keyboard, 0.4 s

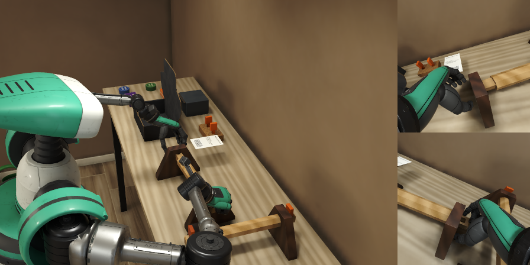R 46 937 1122, -14 93 35, 92 0 38, 34, tips 15 13 125, 15 80 126, 6 44 75, -10 40 66, -21 39 60. L -89 927 1455, 16 92 -35, -90 -1 -44, 52, tips 15 -13 124, 21 -80 125, 4 -80 125, -12 -81 121, -27 -83 109. Base. Camera 1022, 0 51 86, 100 0 0

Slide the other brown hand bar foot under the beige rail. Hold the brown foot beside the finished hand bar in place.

R> x1 L> d6 f13 s17
